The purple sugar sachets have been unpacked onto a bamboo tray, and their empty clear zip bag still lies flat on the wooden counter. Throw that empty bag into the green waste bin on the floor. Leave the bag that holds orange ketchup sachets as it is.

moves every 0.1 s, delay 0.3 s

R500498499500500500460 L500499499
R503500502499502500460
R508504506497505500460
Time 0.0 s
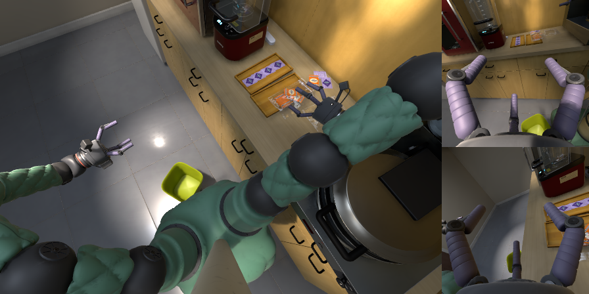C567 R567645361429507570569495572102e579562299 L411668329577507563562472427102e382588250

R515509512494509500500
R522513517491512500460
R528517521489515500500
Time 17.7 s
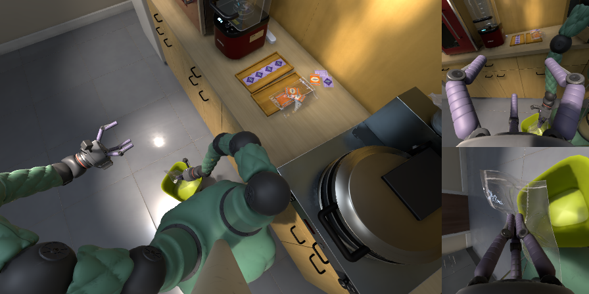C567 R431817324424566499531538587004e504694331 L412669328577507563562472427102e382588250

R501528500e500531500 L501529499e499532501
R501529500e500531500 L501529499e499532501
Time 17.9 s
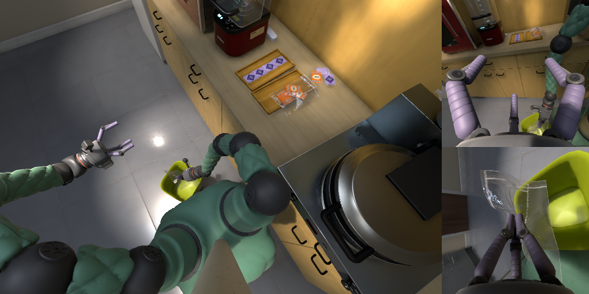C567 R431817324424565499531538587004e504693331 L412669329577507563562472427102e382587250

R501528500e500530501 L501528500e500531501
R501528500e499530500 L501527500e500531501
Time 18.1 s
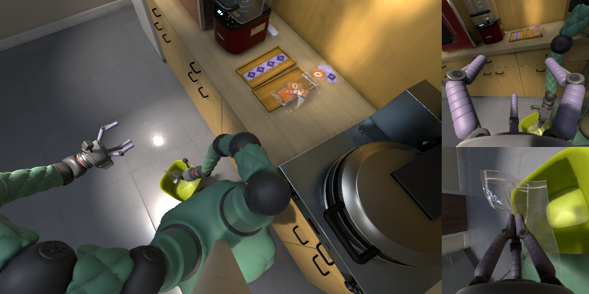C567 R431817324424565499531538587004e504695330 L412669328577507563562472427102e382589250

R500527499e499529500 L501526500e500530501
R500527500e499529500 L502527499e500530501
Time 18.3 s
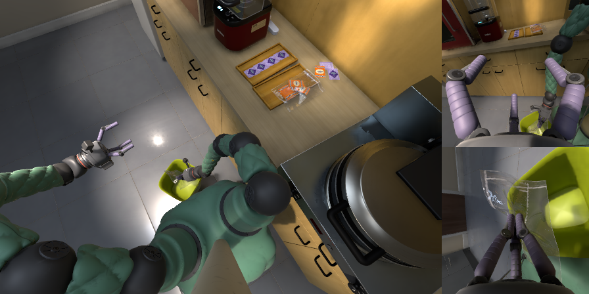C567 R431817325424565499531538587004e504693330 L412669328577507563562472427102e382587250

R500526500e499528500 L502526499e500529501
R501525500e500527500 L502526499e499528501
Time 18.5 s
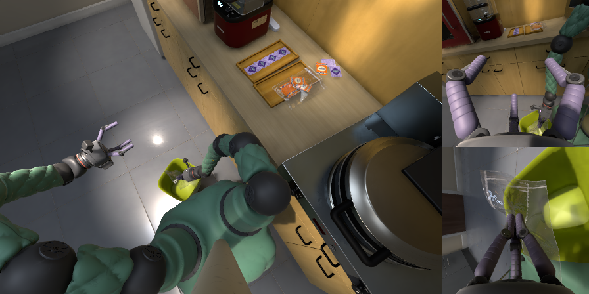C567 R431817324424565499531538587004e504693330 L412669329577507563562472427102e382588250

R501526500e500528499 L501526500e499529501
R501526499e500528500 L501526500e500529501
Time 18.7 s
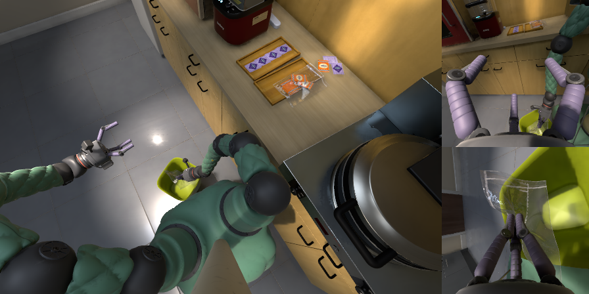C567 R431817324424565499531538587004e504693330 L412669329577507563562472427102e382588250

R500523500e499526501 L501524500e500528501
R500517500e499520504 L501518499e502522499
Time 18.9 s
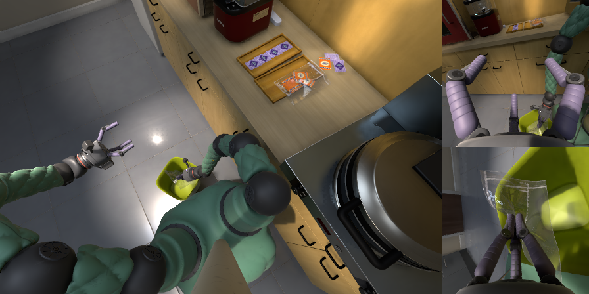C567 R431818325424565499531538587004e504694330 L412670328577507563562472427102e382588250

R500510500e499512503 L501510499e501515499
hold
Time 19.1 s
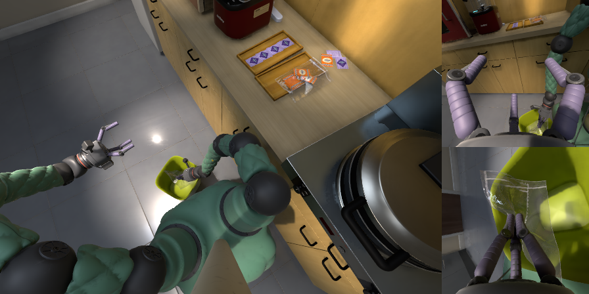C567 R431817324424565499531538587004e504694330 L412669329577507563562472427102e382589250

hold
L501499500
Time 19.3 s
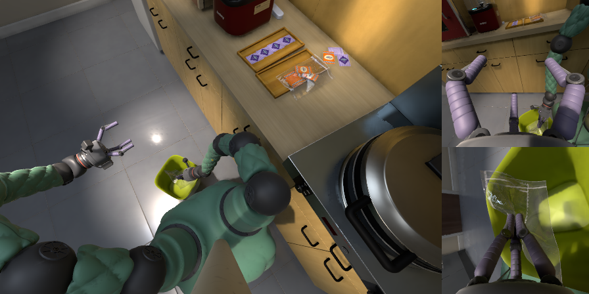C567 R431816324424566499532538587004e504693331 L412668328577507563562472427102e383588250

hold
hold
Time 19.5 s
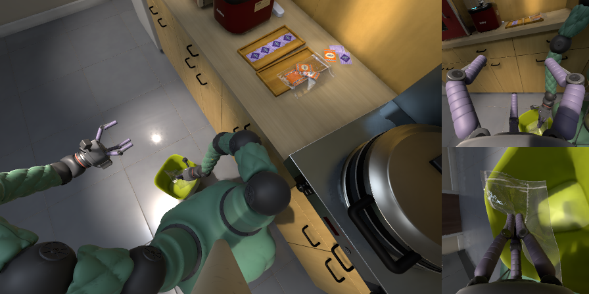C567 R431815325424566499531538587004e504692331 L412667328577507563562472427102e383587250

hold
R501499499500500500540
R501499499500500500540
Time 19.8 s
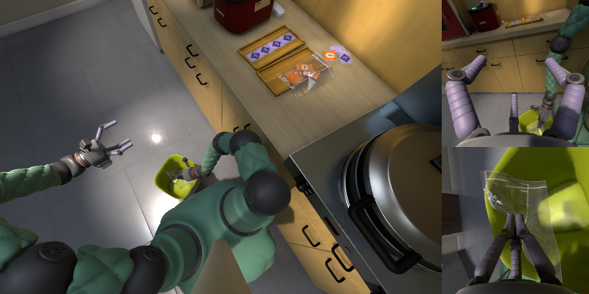C567 R431815325424566499531538587004e504692331 L412667329577507563562472427102e383587250

R501499499500500500540
R500499500500500500540
R500499500500500500540
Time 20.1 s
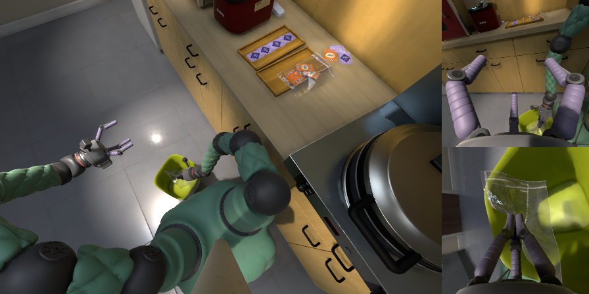C567 R431815324424566499531538587006e504692331 L412667329577507563562472427102e383587250

R500498500500500500540
R500498499500500500522
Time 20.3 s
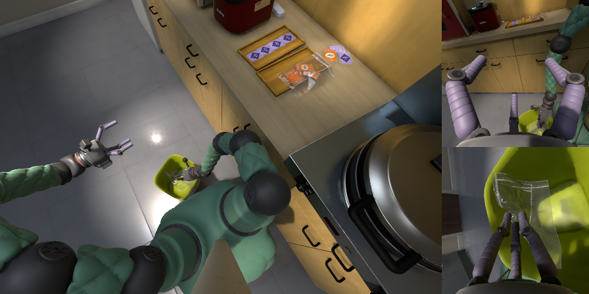C567 R431815324425566499531538587024e504692331 L412667329577507563562472427102e383587250

hold
R501495499
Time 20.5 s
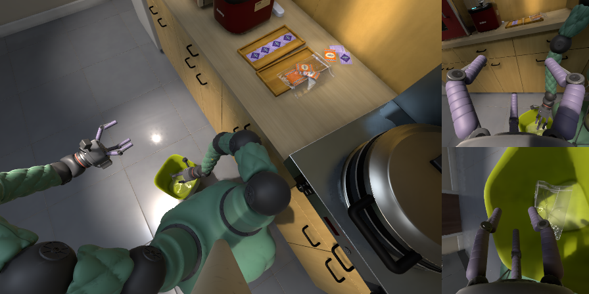C567 R431815325425566499532538587072e504692331 L412667329577507563562472427102e383587250

R501485498
R501471495
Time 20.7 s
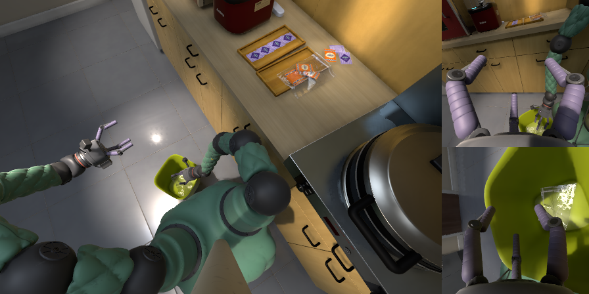C567 R431815324425566499532538587076e504692331 L412667329577507563562472427102e383587250

R501453490
R502442484
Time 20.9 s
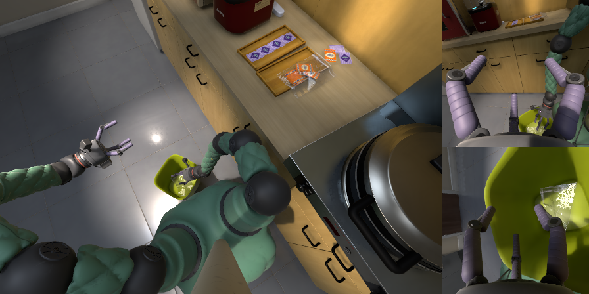C567 R431815324425566499532538587076e504692331 L412667329577507563562472427102e383587250

R503440481
R503447480
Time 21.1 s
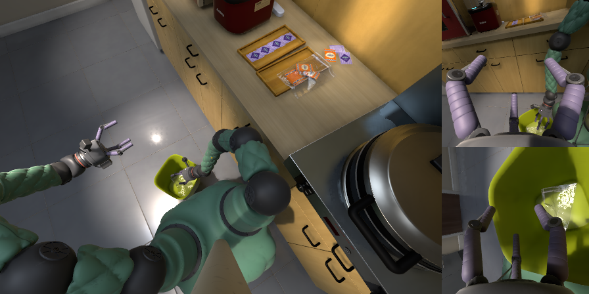C567 R431810323425566499532538587076e504689333 L412667329577507563562472427102e383587250

R502458482
R502470486
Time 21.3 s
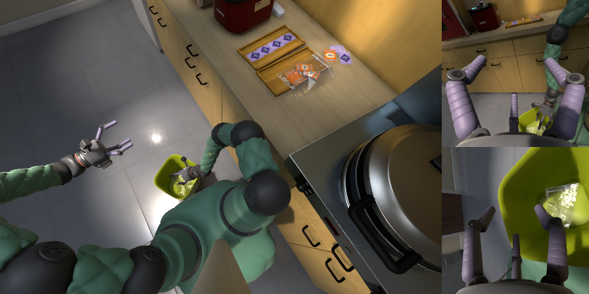C567 R432798320425566499532537587076e503676337 L412667329577507563562472427102e383587250

R501482491
hold
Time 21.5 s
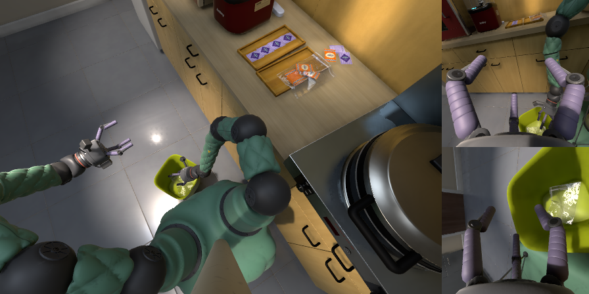C567 R432792318425566499532537587076e502672338 L412667329577507563562472427102e383587250

hold
hold
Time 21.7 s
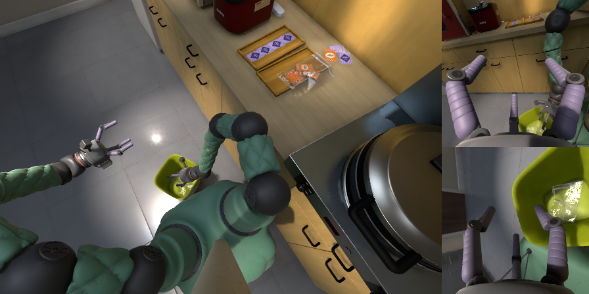C567 R432787315425566499532537587076e501666339 L412667329577507563562472427102e383587250

hold
hold
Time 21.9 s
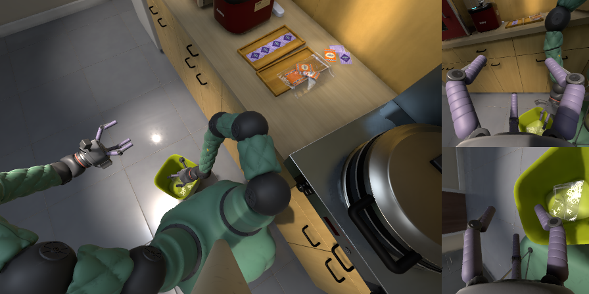C567 R432786315425566499532537587076e501665339 L412667329577507563562472427102e383587250

hold
hold
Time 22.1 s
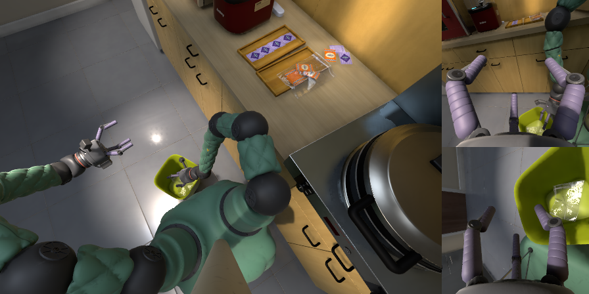C567 R432786315425566499532538587076e501665339 L412667329577507563562472427102e383587250

hold
hold
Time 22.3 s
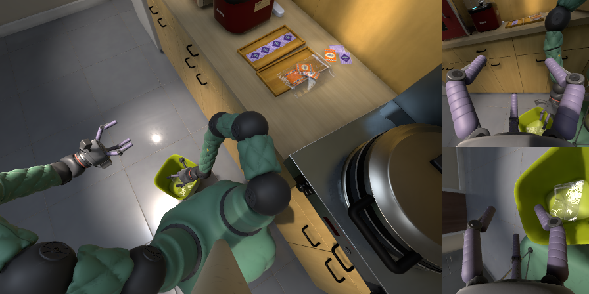C567 R432786315425566499532538587076e501665339 L412667329577507563562472427102e383587250

hold
hold
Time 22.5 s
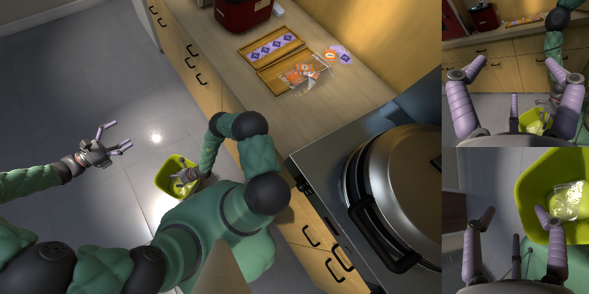C567 R432786315425566499532538587076e501665339 L412667329577507563562472427102e383587250

hold
hold
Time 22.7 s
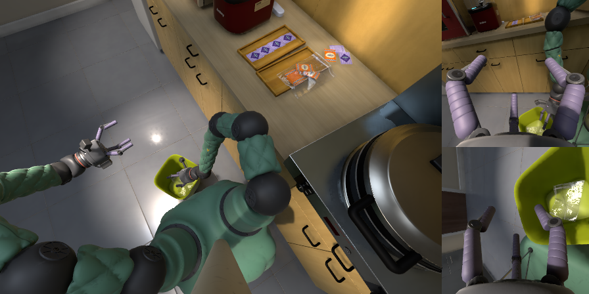C567 R432786315425566499532538587076e501665339 L412667329577507563562472427102e383587250

done
